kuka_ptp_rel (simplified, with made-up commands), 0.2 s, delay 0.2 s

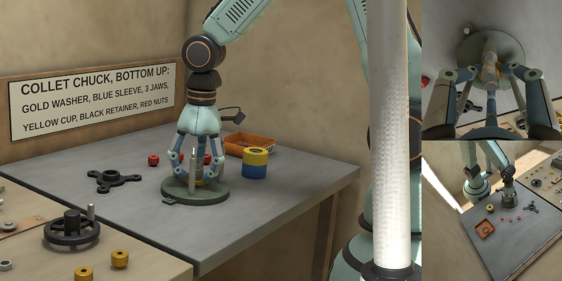R joints -17 7 125 -4 38 -99, 337 110 45, 0 1 -100, -49 87 1, 37, tips 0 -26 145, 23 13 145, -25 13 145. Torso joints 192. Base. Camera -313 936 434, 57 -77 -29, -79 -61 6

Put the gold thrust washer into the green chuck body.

GRIP(48.2)
SET_thumb({thumb_x 0.0, thumb_y -24.7, thumb_z 6.0})
SET_index({index_x 26.6, index_y 15.6, index_z 9.4})
SET_middle({middle_x -26.3, middle_y 15.6, middle_z 9.5})
